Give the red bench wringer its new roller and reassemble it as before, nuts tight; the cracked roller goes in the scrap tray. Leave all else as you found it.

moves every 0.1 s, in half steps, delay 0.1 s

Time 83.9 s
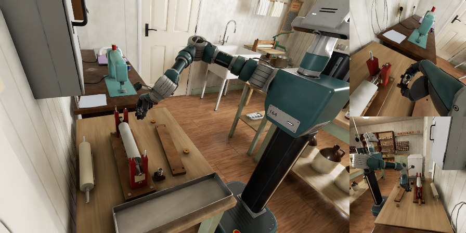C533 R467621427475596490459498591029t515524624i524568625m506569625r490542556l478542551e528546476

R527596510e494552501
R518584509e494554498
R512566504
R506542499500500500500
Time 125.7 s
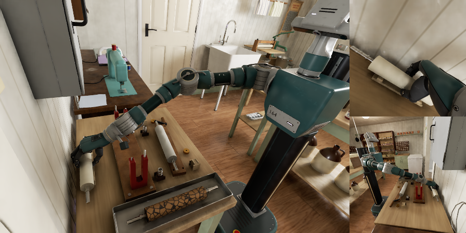C533 R421642368468594489415466461037t515521624i524573625m506573625r490541557l478541552e518572431

R520424507501500496500r500501499
R536412512504500491500
R550404517507500488500e502418544
R560404520506498485500
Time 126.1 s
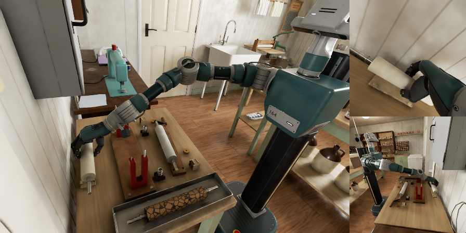C533 R425627370472595490413470461037t515521624i524572625m506573625r490543556l478542551e518560438

R566408522509500482500
R569414524510500480500
R574416525509498482500
R578422526509498482500
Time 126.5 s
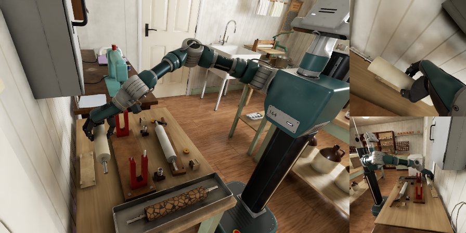C533 R439609375484599496410483460037t515521624i524572625m506573625r490543556l478542551e520544449

R580430527509500482500
R574450525508500486500
R562472521504500491500
R543502512503500492500e507494518
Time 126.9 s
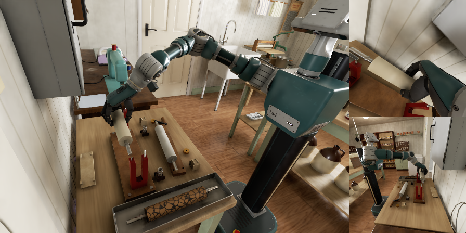C533 R455596381496600501409496459037t515521624i524572625m506573625r490543556l478542551e525535460

R525526506e499504504
R512536501e496512499
R504532501501500498500e494516495
R503514500e495510496
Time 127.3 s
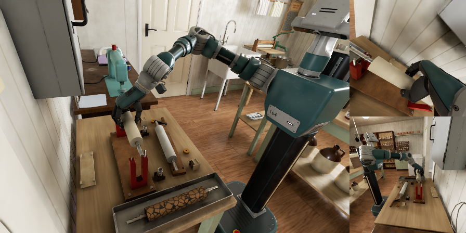C533 R461601383499600503409500459037t515521624i524572625m506573625r490543556l478542551e526535463

Re498504499
R504494498
hold
hold
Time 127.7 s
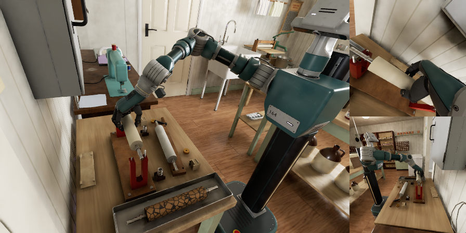C533 R461603383500600503409501459037t515521624i524572625m506573625r490543556l478542551e525536462

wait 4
R501494498
hold
hold
hold
R501516498499502502500
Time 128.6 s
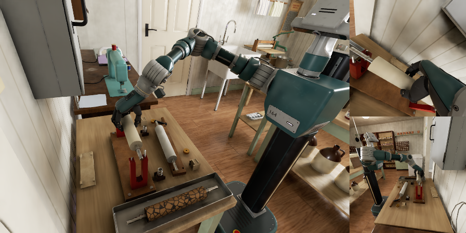C533 R461604383500600503409501459037t515521624i524572625m506573625r490543556l478542551e525536462

R498540499497502500500
R500562500
R503570500
R506576499
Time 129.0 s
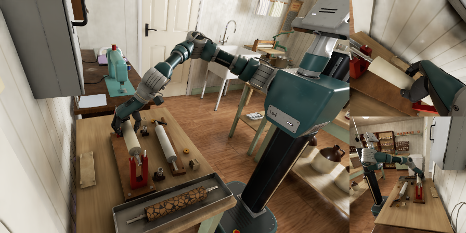C533 R460612383500600502409500460037t515521624i524572625m506573625r490543556l478542551e524540461

R504574498
R504564498e490544493
R504550498e492542494
R503532500e495526494
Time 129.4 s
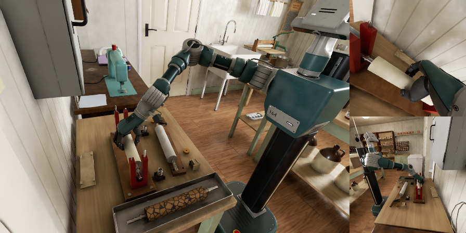C533 R461629383500600502409500459037t515521624i524572625m506573625r490543556l478542551e521549459

R503516500
hold
hold
R504504501t502521495i499490498m500490497
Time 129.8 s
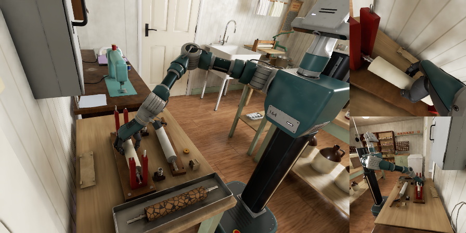C533 R460634383499600502409500459037t515521624i524572625m506573625r490543556l478542551e521552459

R506506499t500499500i500499500m500499500
R506506499501500498500i500501500m500501500
Rt500499500i500501500m500501500
Rt500499500i500502500m500502500
Rt500498500i500502500m500502500
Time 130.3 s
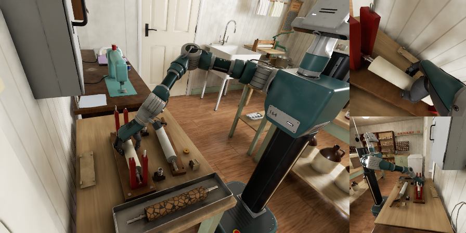C533 R461635383500600502409500459041t514519624i524575625m506575626r490543556l478542551e521553458

Rt500492500i500508500m500508500r500500503l500499503
Rt501494500m500507500r500499503
R503496500i500504500m500503500r500498507l501498506
R503494500i500499500r500499504l500499503
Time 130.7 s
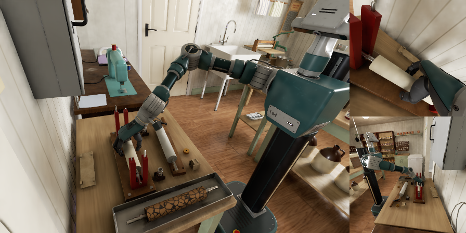C533 R461635383500600502409501459051t514514624i524580625m506580626r490542557l478541552e521553458

Rr500500504l500500503
Rt500501500r500500502l500500502
Rt500501500r500500502
Rr500500502l501500501
R501494498l501500501
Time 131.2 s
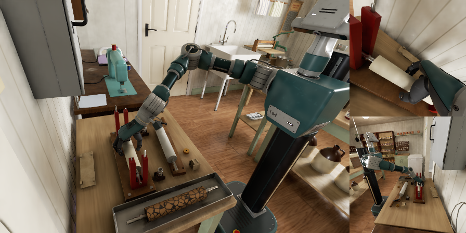C533 R461635383500600502409501459054t515512624i524581625m506582626r490541564l478540558e521552459

R501476498r500499501
R503454500r500499501
R504448501499502502500l500499501
R505452506499506502500t500503500i500497500m500497500
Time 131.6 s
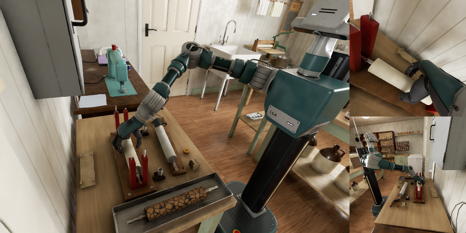C533 R461632383500600502409501459053t515513624i524581625m506582626r490540565l479540559e521550460

R509456524498514503500t500505500i500495500m500495500
R516456549497524508500i500495500m500495500
R522460577493538512500t500504500i500498500m500498500
R528466593489552514500t501515498i499493499m500492498r500501498l500501498
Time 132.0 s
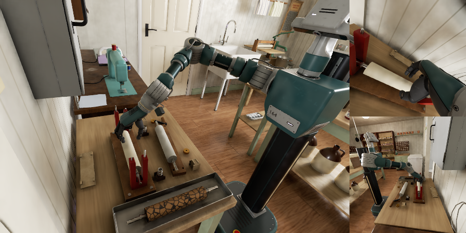C533 R462620388496600500405497470045t515517624i524576626m506577626r490540566l479539560e524546467

R530478600486558515500t500502500i500498500m500498500r500501500l501500500e536508572
R528488599484562515500t499497500i500501500r500500501e536510565
R528496599479564514500l500500501
R528502599476566515500
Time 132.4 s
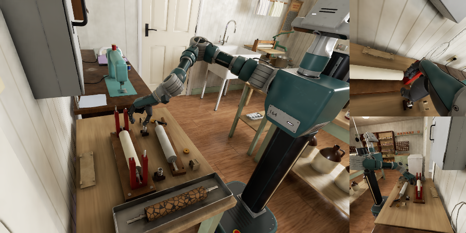C533 R468615410483598493402484512037t515522624i524573625m506574625r490541566l479539559e533547483

R528510603473568512500
R526518602472566511500
R525526604470562510500
R524534601468558509500
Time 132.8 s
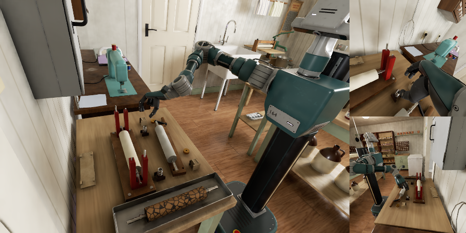C533 R473616431467593486423482561041t515519624i524575625m506574626r490540566l478539560e542554496

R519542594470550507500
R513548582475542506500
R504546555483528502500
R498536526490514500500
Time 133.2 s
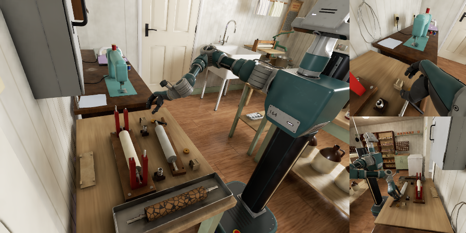C533 R477625452454587481452494588041t515519624i524575625m506574626r490540566l478539560e552560505

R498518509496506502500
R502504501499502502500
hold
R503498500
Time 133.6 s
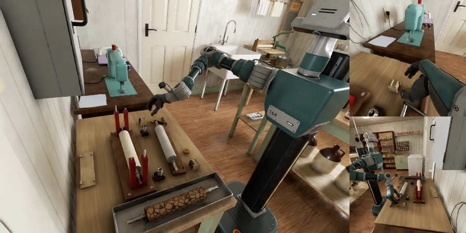C533 R476630456452585480458498591041t515519624i524575625m506574626r490540566l478539560e553561506

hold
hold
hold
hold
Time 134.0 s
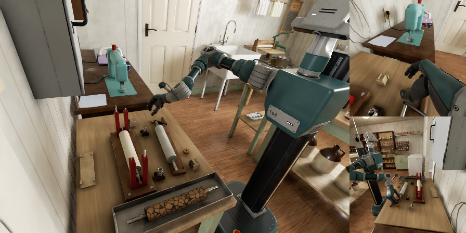C533 R476630456452586480458498591041t515519624i524575625m506574626r490540566l478539560e553561506

R491492496
R477488490500498500500
R459492484500496500500e474488478
R446498482500496500500e466486472
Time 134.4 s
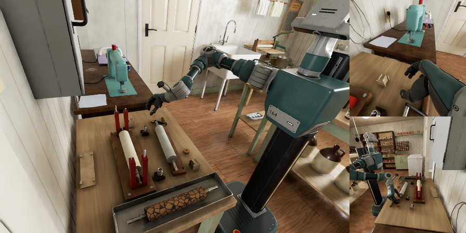C533 R474629455452586479458498591041t515519624i524575625m506574626r490540566l478539560e552561505

R452504484500496500500e467490470
R468506489e479496482
R488502493
hold
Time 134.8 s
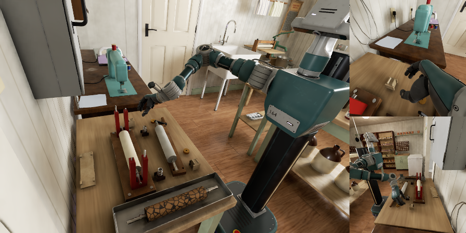C533 R463630452453586478455499590041t515519624i524575625m506574626r490540566l478539560e545558499

R503498500
hold
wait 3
R497496498
R491496496
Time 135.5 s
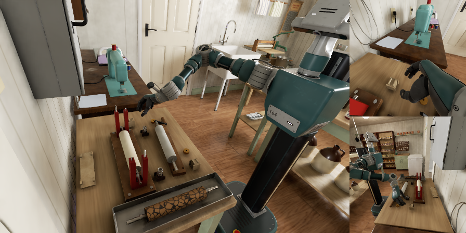C533 R463630452453586478456499590041t515519624i524575625m506574626r490540566l478539560e544558499

R488498493500502500500
R488502493
hold
R500498500
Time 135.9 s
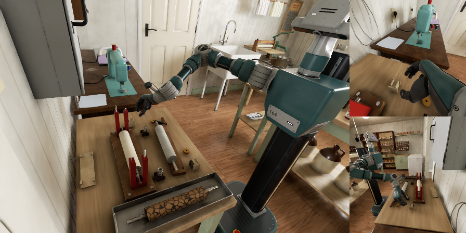C533 R460630451453586478456499590041t515519624i524575625m506574626r490540566l478539560e542558497

hold
hold
hold
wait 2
R487516490
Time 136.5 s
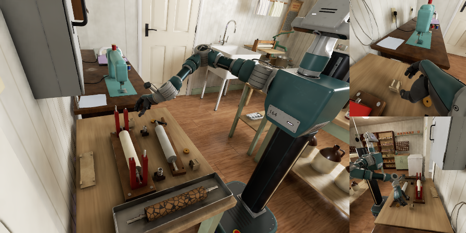C533 R460630451453586478456499590041t515519624i524575625m506574626r490540566l478539560e542558497

R470534483502498501500
R466544479
R470546483
R481538488
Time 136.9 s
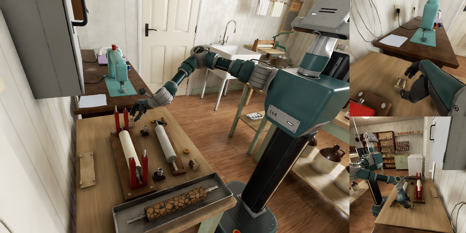C533 R453638448453586479455498589041t515519624i524575625m506574626r490540566l478539560e537559491

R489524492t500503500i500497500m500497500
R495510496t500505500i500495500m500495500
Rt500505500i500495500m500495500
Rt500504500i500495500m500494500
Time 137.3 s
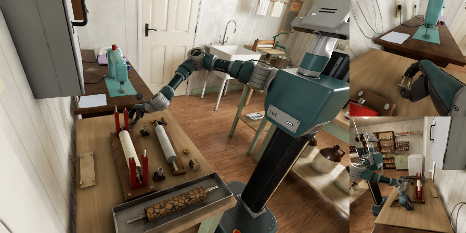C533 R450643446453585479455498590034t515522624i524571625m506571626r490540566l478539560e533562486

Rt500499500i500495500m500499500
Rt501506499i500498499m500497498r500500499
Rt502518496i499494498m500493497r500500497l501500498
Rt503528492i498490497m500488496
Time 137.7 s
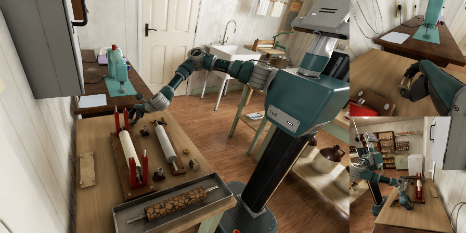C533 R450643446453585479455498589032t515521624i524569625m506569625r490540566l478539560e533562486

Rt502528491i498487497m500487495r500500497l501500497
Rt502528491i499486496m500486495r500500497
Rt502527491r500500497l501500498
R503496500r500500497l500500498
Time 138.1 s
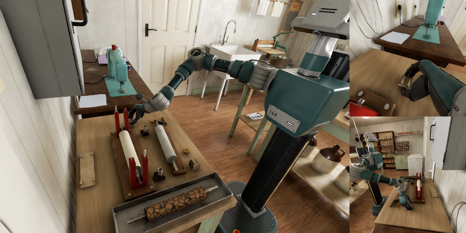C533 R450643446453585479455498589029t515525624i524569625m507569625r490540562l479539556e533562486

R504480498m499485495r500500497l500500498
R502460497
R502436491498500499500r500501497l500501498
R499418484497500498500e508468509
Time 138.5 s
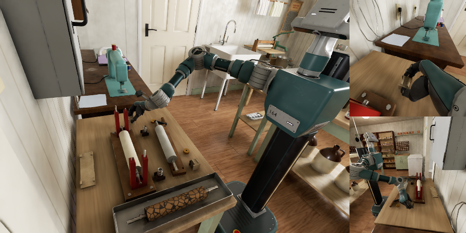C533 R451637446453586479456498590029t515524624i524569625m507569625r490540559l479539554e534560488

R498406473494502498500
R495400466492502497500r499501499l500501499
R496402462494502495500
R495404456494502495500
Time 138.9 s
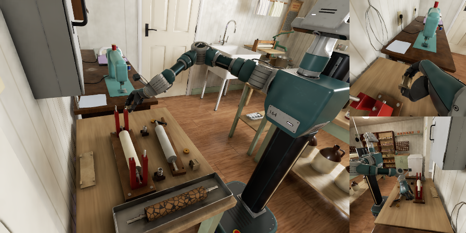C533 R449617440455585475457503590029t515524624i524569625m507569626r490541557l478541552e536554489

R494406451494502498500t503527491r500502499l500501499
R494410445494502498500
R492422441494502498500
R492438441495502496500e479468454
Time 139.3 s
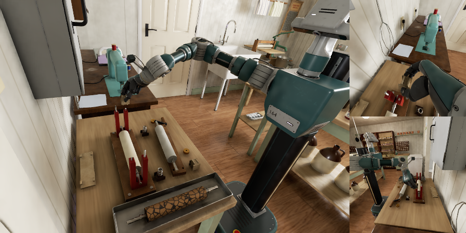C533 R448597429456585471459509591029t515524624i524569625m507568625r490543556l478542551e533547484

R496466452
R498494466
R499524482499500502500
R502542491
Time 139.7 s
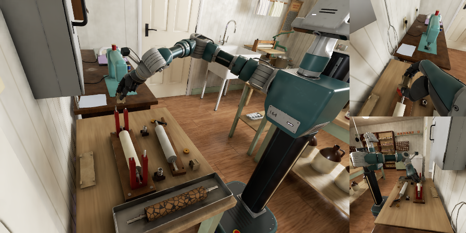C533 R446591420457585471460511591029t515524624i524569625m507568625r490543556l478542551e529543475

R504544498
R504534498
R503518500
R503504500
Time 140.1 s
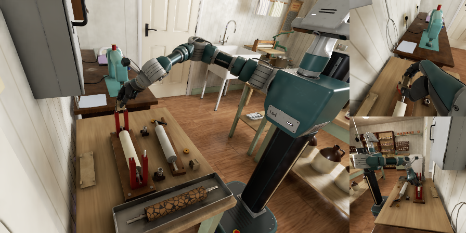C533 R446601419457585470459511591029t515524624i524569625m507568625r490543556l478542551e528546475

hold
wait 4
R503500500498500499500
R503504500
R503508500
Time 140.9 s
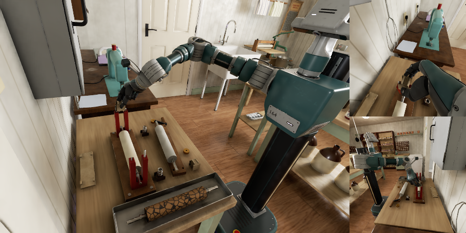C533 R446601419457585469459512591029t515524624i524569625m507568625r490543556l478542551e528546475

R502508497
R504506495
R505502494502500501500
R506500495506500502500
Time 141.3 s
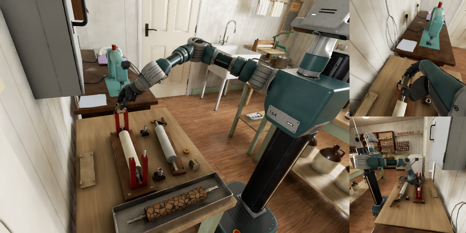C533 R446603419457585470459512591029t515524624i524569625m507569626r490543556l478542551e528547474

R506504492511500506500
R506506492514500508500
R505508494515500506500
R504504495511500506500
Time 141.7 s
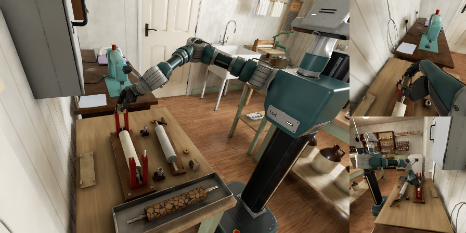C533 R446604418453585477459502591029t515525624i524569625m507569626r490543556l478542551e526547472

R504502498
R504500498502502501500
hold
hold
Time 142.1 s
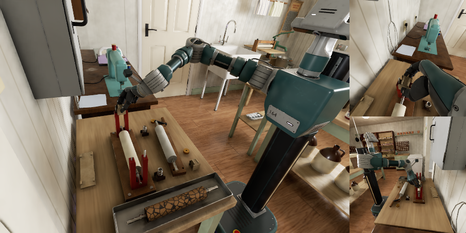C533 R446605418452585481460498591029t515525624i524569625m507569626r490543556l478542551e526547470

R503514500
R503532500
R503546500t504527491m499485494
R504550498e493516490
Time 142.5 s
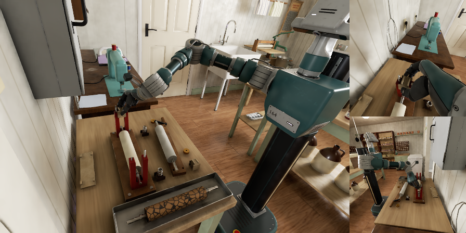C533 R446610418452585481460498591029t515525624i524569625m507569626r490543556l478542551e525548470

R504554498
R504552498
R504546498
R504536498
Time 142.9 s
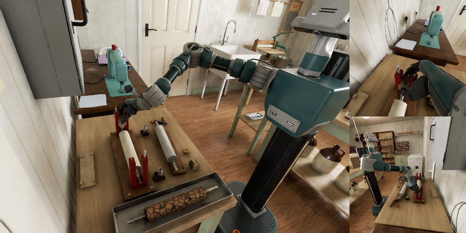C533 R446621418452585481459498591029t516525624i524569625m506569626r490543556l478542551e524552468

R504524498
R504514498
R504506498
hold
